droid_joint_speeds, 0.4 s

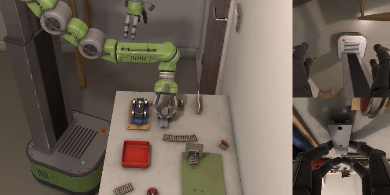R joints -15 31 7 55 107 111 139, 635 -205 32, 18 -58 -79, 95 32 -2, 25, tips 19 -20 147, 18 20 146, -18 7 142, -18 -6 142. L joints -6 -61 96 81 111 158 -153, 350 169 160, 0 0 -100, 0 -100 0, 126, tips 18 74 147, 18 -74 147, -18 -74 147, -18 74 147. Torso joints 771. Base. Camera 982 -1266 1148, -28 69 -67, 93 38 1

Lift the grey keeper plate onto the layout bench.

[0.00, 0.00, 0.00, 0.00, 0.00, 0.00, 0.00, 0.77, 0.000, -0.037, 0.011, 0.000, 0.051, 0.016, 0.000, 0.016, 0.006, 0.000, -0.015, 0.005, 0.00, 0.00, 0.00, 0.00, 0.00, 0.00, 0.00, 0.00, 0.000, 0.000, 0.000, 0.000, 0.000, 0.000, 0.000, 0.000, 0.000, 0.000, 0.000, 0.000, 0.000, 0.000, 0.000, 0.000]
